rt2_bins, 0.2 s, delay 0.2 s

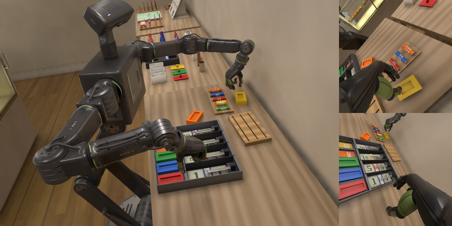R 353 -343 182, 1 0 -100, 63 78 0, 59, tips 15 10 124, 24 84 125, 7 84 126, -10 40 66, -21 39 59. L 531 362 92, 26 1 -97, 96 6 26, 21, tips 15 -29 124, 24 -65 125, 6 -64 125, -10 -40 66, -21 -39 60. Base. Camera 469 -1063 847, -19 83 -53, 98 14 -12

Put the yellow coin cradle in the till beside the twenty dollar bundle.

0 128 128 128 128 128 128 100 128 128 128 128 128 128 128 128 128 128 128 128 128 128 128 127 128 118 128 128 128 200 128 128 128 128 128 128 128 128 128 128 128 128 128 128 128 128 128 128
